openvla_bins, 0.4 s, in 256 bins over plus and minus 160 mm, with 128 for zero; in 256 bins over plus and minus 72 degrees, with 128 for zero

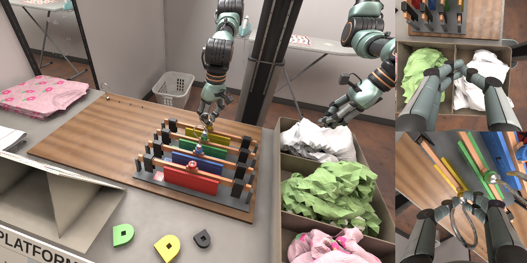R 45 -43 727, -6 76 64, -77 37 -51, 4, tips 0 -11 144, 12 11 146, -12 9 145. L 384 -31 619, -46 60 66, 29 -60 75, 0, tips 0 6 144, 12 -3 146, -12 -3 146. Base. Camera 1397, 6 -76 -64

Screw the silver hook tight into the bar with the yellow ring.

128 130 127 123 195 184 0 128 128 128 128 128 128 128 127 128 128 128 128 128 128 128 0 128 128 128 128 128 128 128 128 128 128 128 128
